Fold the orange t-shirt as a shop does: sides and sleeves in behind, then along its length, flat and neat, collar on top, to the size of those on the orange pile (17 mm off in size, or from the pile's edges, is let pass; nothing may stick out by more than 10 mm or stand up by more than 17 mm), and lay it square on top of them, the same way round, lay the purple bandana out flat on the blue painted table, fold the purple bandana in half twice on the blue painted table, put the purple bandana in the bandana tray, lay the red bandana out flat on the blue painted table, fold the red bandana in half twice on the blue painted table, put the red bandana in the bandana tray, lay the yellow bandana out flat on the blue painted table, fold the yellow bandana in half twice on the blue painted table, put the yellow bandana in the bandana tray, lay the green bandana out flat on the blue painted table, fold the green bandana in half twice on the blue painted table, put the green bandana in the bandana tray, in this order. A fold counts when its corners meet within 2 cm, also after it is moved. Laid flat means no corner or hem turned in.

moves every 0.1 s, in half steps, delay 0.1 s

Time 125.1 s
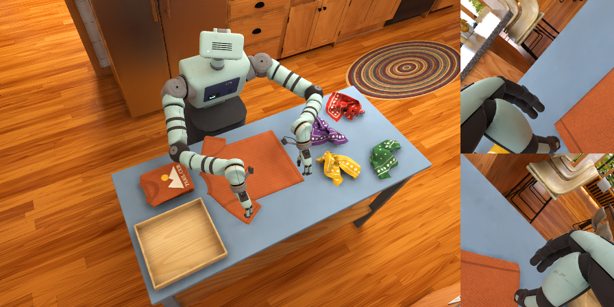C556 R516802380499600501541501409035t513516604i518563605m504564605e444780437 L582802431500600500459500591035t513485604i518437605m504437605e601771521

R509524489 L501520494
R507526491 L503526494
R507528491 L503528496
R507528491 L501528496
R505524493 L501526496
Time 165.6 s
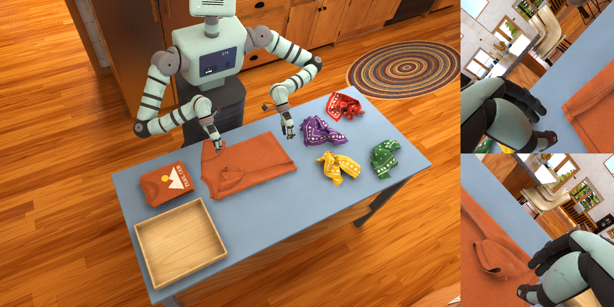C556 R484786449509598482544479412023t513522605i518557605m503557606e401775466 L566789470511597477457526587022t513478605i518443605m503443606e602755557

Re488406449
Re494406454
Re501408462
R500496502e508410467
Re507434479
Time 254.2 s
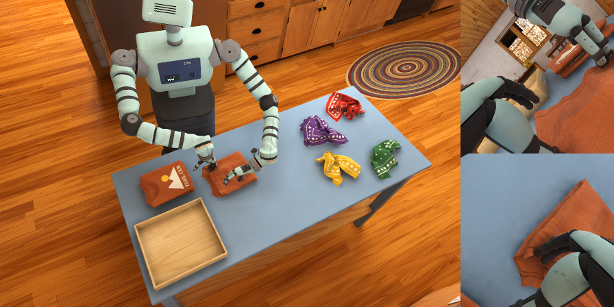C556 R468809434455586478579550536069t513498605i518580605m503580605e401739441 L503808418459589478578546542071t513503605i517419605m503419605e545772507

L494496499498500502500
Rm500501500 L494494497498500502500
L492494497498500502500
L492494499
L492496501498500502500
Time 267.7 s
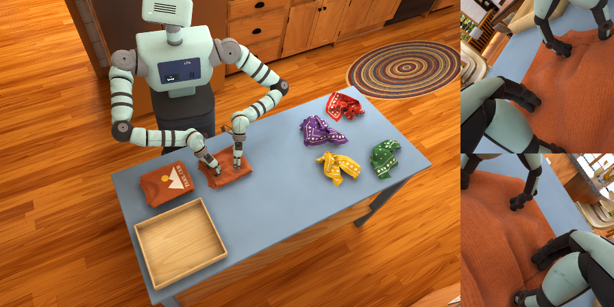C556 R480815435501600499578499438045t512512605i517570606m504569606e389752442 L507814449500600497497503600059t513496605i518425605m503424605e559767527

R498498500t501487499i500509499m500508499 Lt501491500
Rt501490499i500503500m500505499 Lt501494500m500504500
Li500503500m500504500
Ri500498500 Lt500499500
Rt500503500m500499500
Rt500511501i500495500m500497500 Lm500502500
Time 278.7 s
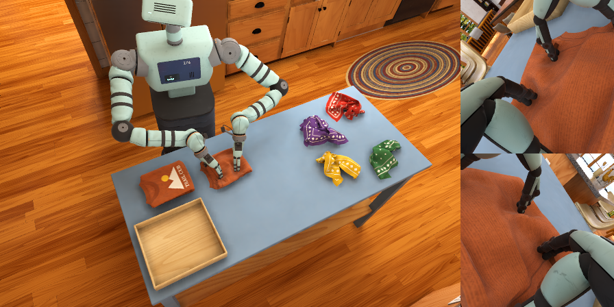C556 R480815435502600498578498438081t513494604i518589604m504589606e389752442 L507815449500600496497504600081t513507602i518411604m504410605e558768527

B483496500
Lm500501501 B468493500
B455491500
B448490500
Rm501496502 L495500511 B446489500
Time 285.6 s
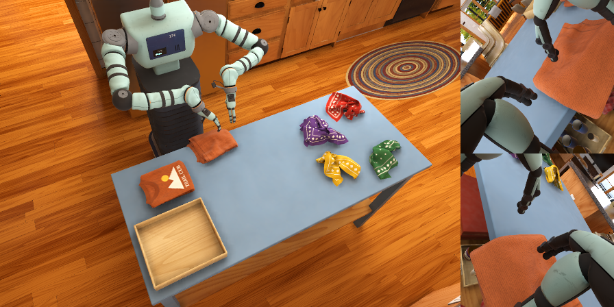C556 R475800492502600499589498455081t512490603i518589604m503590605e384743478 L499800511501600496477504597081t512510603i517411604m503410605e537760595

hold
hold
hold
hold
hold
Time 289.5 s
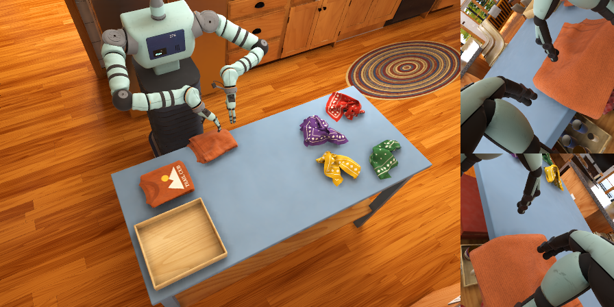C556 R475801492502600499589498455081t512490603i518589604m503590605e384743478 L499800510501600497477503597081t512510603i517411604m503410605e537760596

B464515499
B460517499
B465515500
B476510500
hold
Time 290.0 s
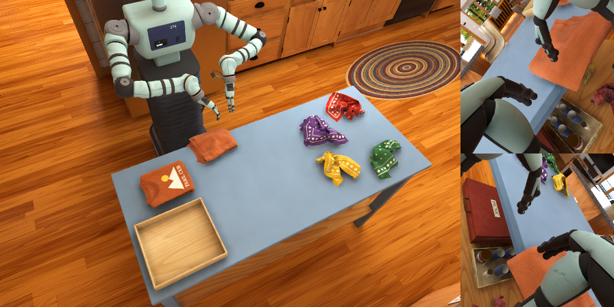C556 R473799513502600498589497455081t512490603i518589604m503590605e383743497 L497799531501600496478505597081t512510603i517411604m503410605e536760614

hold
hold
hold
hold
hold
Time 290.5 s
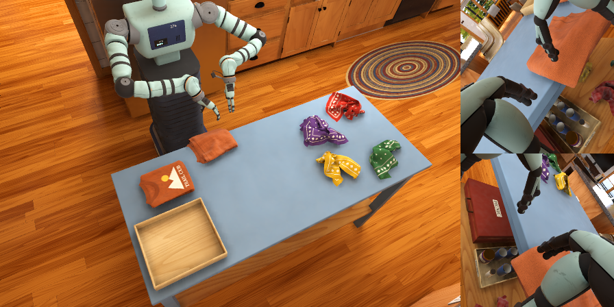C556 R474801511502600500589498454081t512490603i518589604m503590605e382744499 L498801530501600497478503597081t512510603i517411604m503410605e536761616

hold
hold
hold
hold
hold
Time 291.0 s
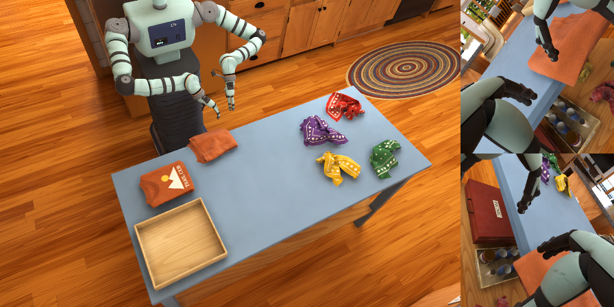C556 R474801513502600499589498454081t512490603i518589604m503590605e382743499 L498800531501600497478503597081t512510603i517411604m503410605e536761616

hold
hold
hold
hold
hold
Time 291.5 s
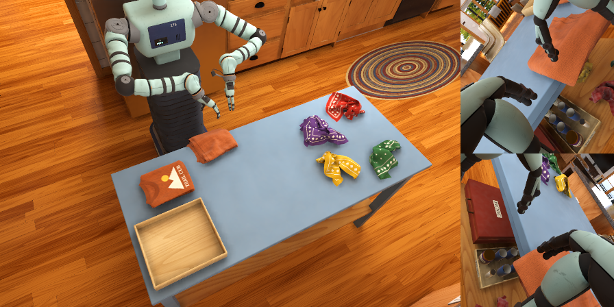C556 R474800513502600499589498454081t512490603i518589604m503590605e382743499 L498800532501600496478504597081t512510603i517411604m503410605e536760617

hold
hold
hold
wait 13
R494498501500502498500 L496498500498500500500
R492498499500504496500 L494498499496498500500
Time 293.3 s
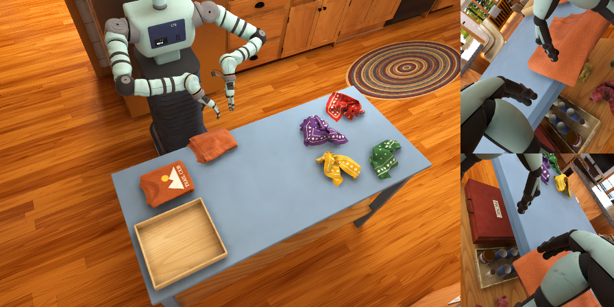C556 R474800513502600499589498454081t512490603i518589604m503590605e382743499 L498800532501600497478504597081t512510603i517411604m503410605e536760616

R488498498497508492500 L490498497494498501500
R481500496497512488500 L487498496490498501500
R477500497496514486500 L485500494486496502500
R475500495496516482500 L481500494484494502500
R473500493496520480500 L479502495482494504500
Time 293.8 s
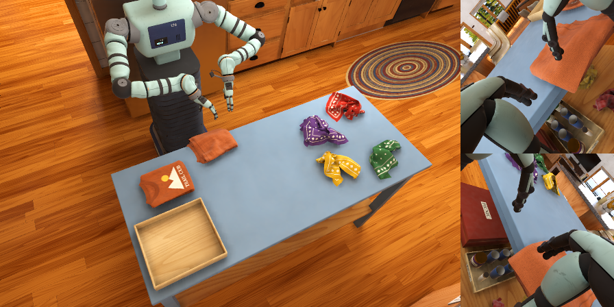C556 R470801512510599496584490447081t512490603i518589604m503590605e377747499 L495801530500599489475511596081t512510603i517411604m503410605e534764618

R471502494494522481500 L479502493480496504500
R469504494493522479500 L477502491480494504500
R469504494493522477500 L477502491478494503500
R469504492493524479500e466540516 L477504491478494503500
R469504492493524479500 L477504491478494505500
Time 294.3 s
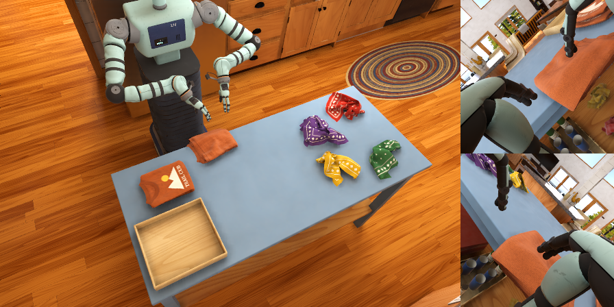C556 R463802509528595487568471432081t512490603i518589604m503590605e366759502 L490802527497596471469527591081t512510603i517411604m503410605e529773621

R471504494493522479500 L479504491476494505500
R473504495495522478500 L481506492478494505500
R477506495496520480500 L483506494480494502500
R479506497494518483500 L485506494480494502500
R481506496488510485500 L487506496482496498500
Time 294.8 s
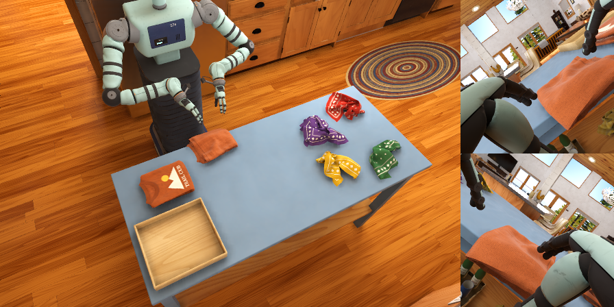C556 R457804507542587475545456422081t512490603i518589604m503590605e358770508 L484804524495588452463543582081t512510603i517411604m503410605e521783625

R483508496482502488500e487510506 L487506496481498494500e483518508
R483512496479500491500e489506505 L487510496481500490500
R485514496479500491500e487510510 L487512494481500490500
R483514496478500489500e487512512 L487516496479500491500
R483516496478500489500e489514511 L489516495478500489500
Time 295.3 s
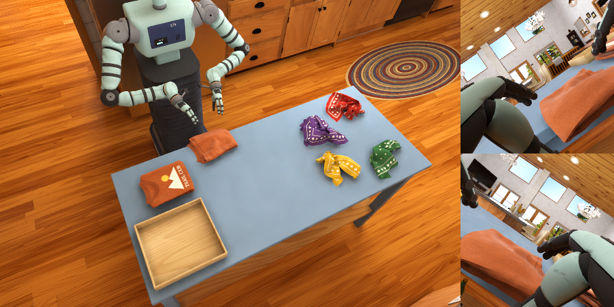C556 R453806505551577460535439429081t512490603i518589604m503590605e354774511 L481806521501578437464559572081t512510603i517411604m503410605e515788628

R485518496478500489500e493514511 L489518495478500489500
R485520496479500491500e496514513 L489518495478500489500
R486520498479500491500e496514515 L489518495478500489500
R486520498479500491500e498516514 L490520497479500491500
R486520498481502490500e500516514 L490520497479500491500
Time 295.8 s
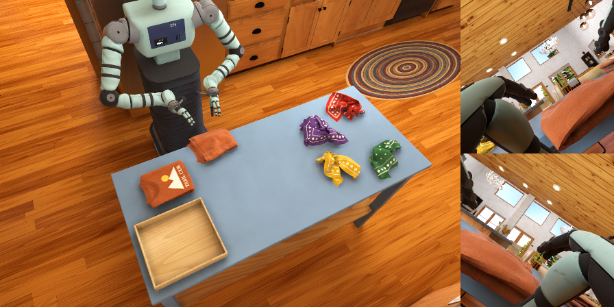C556 R449812503558561446528423443081t512490603i518589604m503590605e351778515 L479812519508563422471576558081t512510603i517411604m503410605e507794630

R488520498483500490500 L491518495481500490500
R490518497483500490500 L491518495483500490500
R488518498483500492500 L492518497483500490500
R490516497485500494500 L494514499483500492500
R492512499487500494500 L496512499487500494500
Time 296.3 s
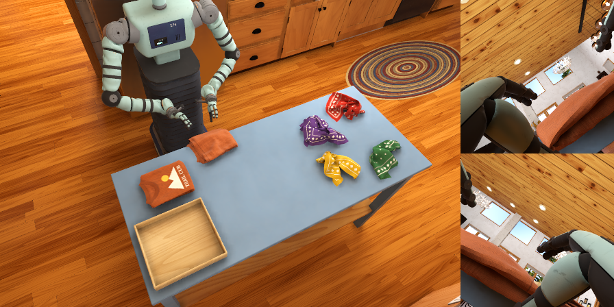C556 R445817502562545436521412458081t512490603i518589604m503590605e351783519 L477817517513546412479588543081t512510603i517411604m503410605e501797628

R492510499491500495500 L496510499489500493500
R494508501494500497500 L496508499491500495500
R496506500494500497500 L496506499494500497500
L498502500
hold
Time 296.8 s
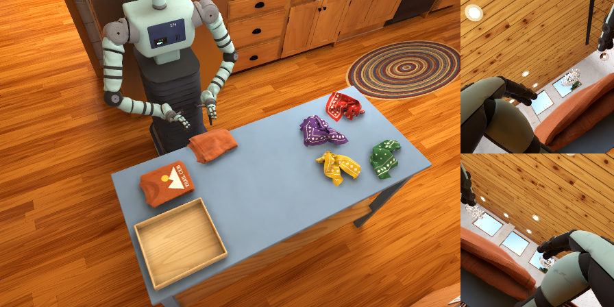C556 R444820501564537433517408466081t512490603i518589604m503590605e352785522 L476820516515537408483593534081t512510603i517411604m503410605e499798624

hold
hold
hold
R500498502 L500498502
hold
R500498502 L500498502
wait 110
R500498500496500500500 L500498500498502496500
R504498500492500501500 L500498498495502493500
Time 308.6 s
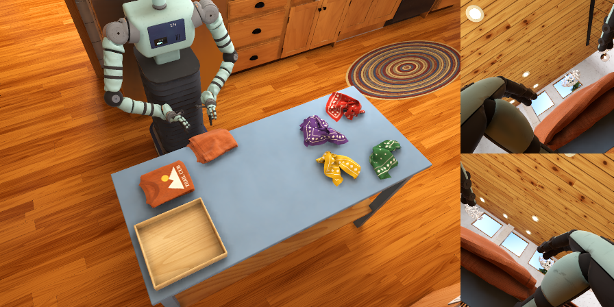C556 R444821501564536433517407466081t512490603i518589604m503590605e352786522 L476821517515536408483593534081t512510603i517411604m503410605e499798624

R506498499488498501500 L498498496495502489500
R508498499482498504500 L497498494494502485500
R512498499478498505500 L499498490492502481500
R512498497474496505500 L499498488489502477500
R513498494473496507500 L499498488489504473500
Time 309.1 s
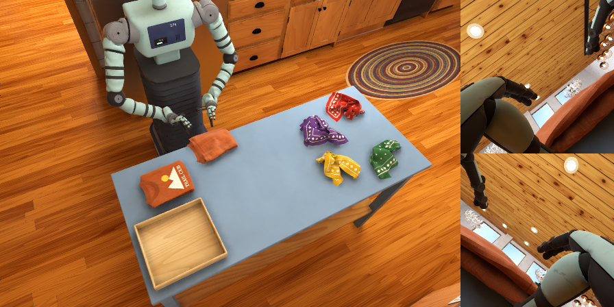C556 R446821500564529429520404479081t512490603i518589604m503590605e356786522 L476821515517529406496596529081t512510603i517411604m503410605e499798621

R515498494471496508500 L498498486488504471500
R515500492469496508500e532496494 L498500484487504473500
R517498492471496508500e534496496 L498500484487504473500
R515498490472498505500e530498498 L502498484489504473500
R515498490474498505500e528498501 L502498482491504475500
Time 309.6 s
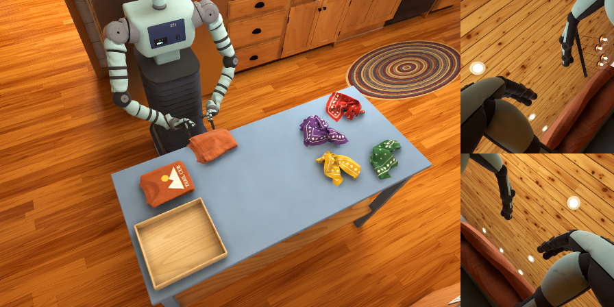C556 R451821498566513426527404508081t512490603i518589604m503590605e363786521 L475821510519512403522596516081t512510603i517411604m503410605e499797612

R513500490477496507500 L502498482491504479500
R513496488480496504500 L502496484492502483500
R510498487486498504500 L504498485494500487500
R509498489492500503500 L504498485497500492500
R508496487 L506496487500500496500
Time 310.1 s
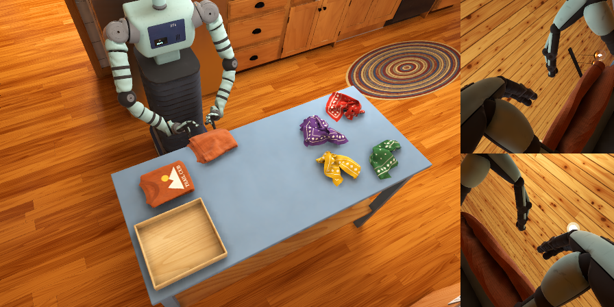C556 R455821494567500426531409528081t512490603i518589604m503590605e370785521 L476821505518500402540591508081t512510603i517411604m503410605e498795604

R508496485 L508496485
R508496483500500500500 L508496483
R508496481 L508496483
R510496481 L510496481
R510496483 L510496481
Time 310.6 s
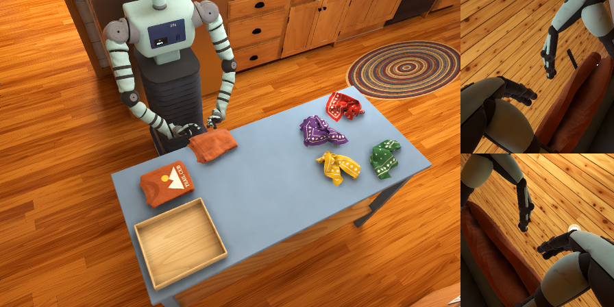C556 R457820489567500426531409529081t512490603i518589604m503590605e373785522 L479820500518500402542591507081t512510603i517411604m503410605e497794599

R508496483 L510496483500500500500
R508496483 L508496483
R508496485 L506496485
R507496489 L507496489
R503496492 L503496492
